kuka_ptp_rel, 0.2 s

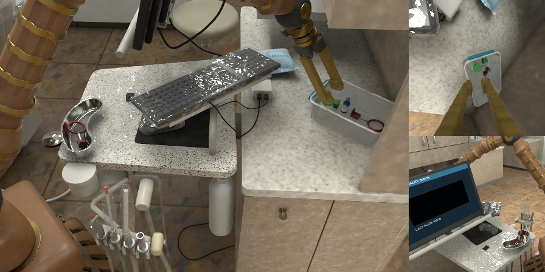R joints 16 32 92 -23 30 91, 1009 -348 120, 40 -31 -86, 92 7 40, 31. Camera 73 -823 908, 46 53 -71, 75 -66 -1

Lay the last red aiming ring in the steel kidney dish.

PTP_REL {A1 0.08, A2 3.54, A3 -4.20, A4 0.65, A5 0.19, A6 -1.98}
